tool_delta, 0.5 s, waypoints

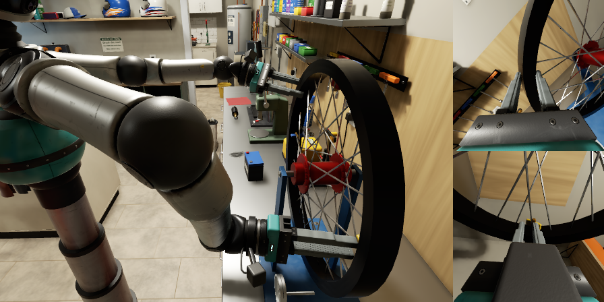R 199 361 291, 99 2 -16, 2 -100 0, 17. L 204 201 698, 94 21 -25, -33 57 -76, 29. Camera 714, -1 50 87, 100 2 0

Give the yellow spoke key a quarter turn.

R500508510499500500501 L503499503499500503471
